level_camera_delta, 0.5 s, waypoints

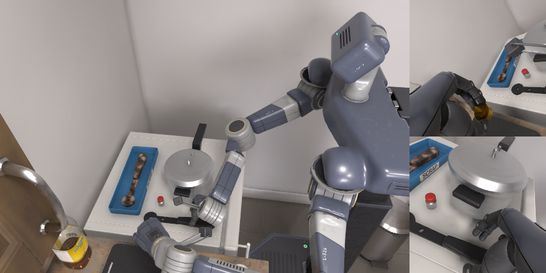R -63 982 626, -34 94 -2, 13 6 99, 46, tips 15 16 125, 23 77 126, 6 77 125, -10 40 66, -21 40 59. L -160 823 452, -18 95 26, 57 31 -76, 20, tips 15 -29 124, 24 -65 125, 6 -62 125, -10 -42 56, -22 -42 51. Base. Camera 1894, -1 68 73, 100 2 0

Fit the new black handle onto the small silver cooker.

R487545510500500499495t500503500i500498500m500499500r500500500l500500499 L500500500500500500485t502483495i498510497m500505497r500500500l501501500 B500500500
